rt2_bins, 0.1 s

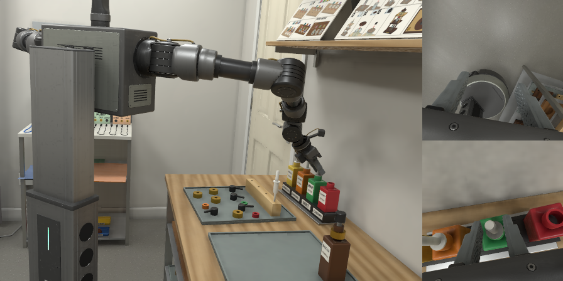R 529 -680 170, 44 -47 -76, -74 -68 0, 30. L 427 484 234, 0 0 -100, 70 -72 0, 68. Base. Camera -993 -975 598, 87 44 -22, 47 -88 7

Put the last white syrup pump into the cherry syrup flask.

0 126 129 135 128 128 128 186 128 128 128 128 128 128 98 128 128 128
